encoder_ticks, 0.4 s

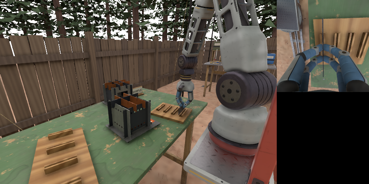R joints 35 17 142 -2 22 -39, 559 -189 76, -2 0 -100, 99 10 -2, 0, tips 19 -5 146, 18 6 146, -18 6 146, -18 -6 145. Torso joints 391. Camera 274 558 414, 62 -72 -32, -76 -65 -2
2441,2239,3668,2029,2293,1608,0,19,-5,146,18,6,146,-18,6,146,-18,-6,145,391

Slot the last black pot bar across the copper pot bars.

2344,2107,3636,2038,2458,1721,0,19,21,130,18,-31,119,-18,-28,122,-18,28,122,391
